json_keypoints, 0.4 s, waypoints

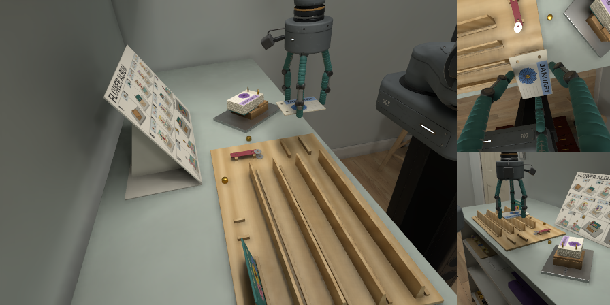R 336 -99 136, 0 0 -100, 48 -88 0, 87. Camera 606 514 461, -9 -81 -58, -98 17 -9
{"arm": {"points": [336.3, -98.0, 256.5, 310.1, -51.7, 136.3, 361.8, -145.6, 136.6]}}

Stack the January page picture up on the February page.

{"arm": {"points": [347.6, -122.6, 256.7, 309.6, -94.0, 136.6, 385.4, -152.8, 136.9]}}
